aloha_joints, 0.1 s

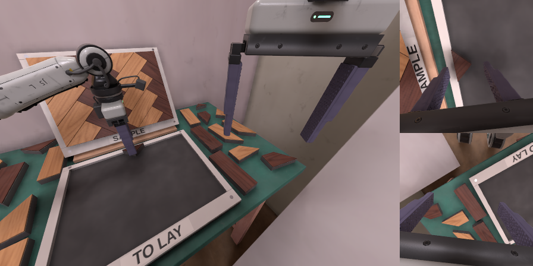R joints 140 24 -101 93 -44 98 -112, 364 -81 233, 0 0 -100, 0 100 0, 128. L joints 97 55 -79 98 -84 105 -9, 465 296 64, 0 0 -100, -79 -61 0, 68. Torso joints 371. Base. Camera 156 12 372, 79 11 -60, 14 -99 0
[1.690, 0.955, -1.386, 1.702, -1.462, 1.838, -0.149, 0.53, 2.444, 0.419, -1.765, 1.625, -0.772, 1.715, -1.955, 1.00, 0.371, 0.000, 0.000, 0.000]

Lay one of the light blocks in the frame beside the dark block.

[1.691, 1.037, -1.361, 1.850, -1.421, 1.852, -0.142, 0.57, 2.445, 0.419, -1.764, 1.626, -0.771, 1.714, -1.954, 1.00, 0.371, 0.000, 0.000, 0.000]
